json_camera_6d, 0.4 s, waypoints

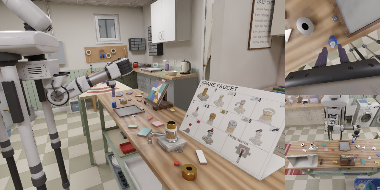R -230 -1 1315, 6 96 26, 13 25 -96, 30. Base. Camera 439, -6 -96 -26
{"arm": {"position": [-0.230, -0.001, 1.315], "rotation": [0.990, -0.089, 0.110, 0.129, 0.252, -0.959], "gripper": 0.030}, "base": [0.000, 0.000, 0.000]}

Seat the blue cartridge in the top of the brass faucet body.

{"arm": {"position": [-0.233, 0.035, 1.325], "rotation": [0.999, -0.046, -0.016, -0.003, 0.262, -0.965], "gripper": 0.031}, "base": [0.000, 0.000, 0.000]}
